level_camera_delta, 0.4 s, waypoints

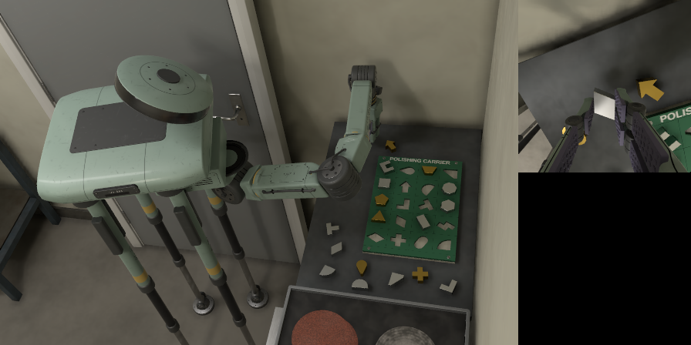R 68 1520 1364, 1 100 0, 83 0 -56, 26. Base. Camera 1578, -15 76 63, 98 19 0

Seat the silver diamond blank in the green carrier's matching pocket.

R524479355500485501494 B500500500
